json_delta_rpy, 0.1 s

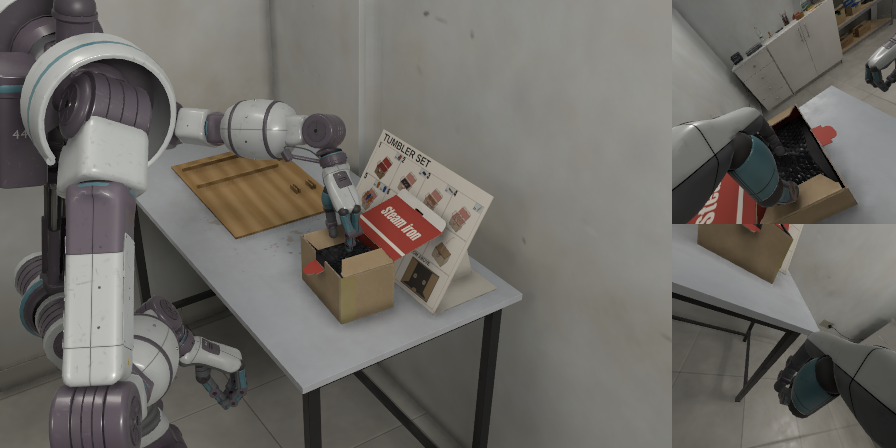R 170 -195 683, 1 -1 -100, 90 -43 1, 0, tips 19 53 149, 31 62 154, 5 62 153. L 557 -30 860, -1 0 -100, 2 100 0, 31, tips 22 -22 154, 22 -93 154, 9 -54 93. Base. Camera -301 -1492 1926, 43 74 -52, 86 -51 -1

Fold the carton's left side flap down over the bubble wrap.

{"right": {"thumb": {"thumb_x": -1.2, "thumb_y": -4.9, "thumb_z": 2.5}, "index": {"index_x": 0.0, "index_y": 3.7, "index_z": 1.9}, "middle": {"middle_x": 0.1, "middle_y": 1.5, "middle_z": 0.5}}, "left": {"position": {"x": 0.2, "y": -0.6, "z": -0.1}}}
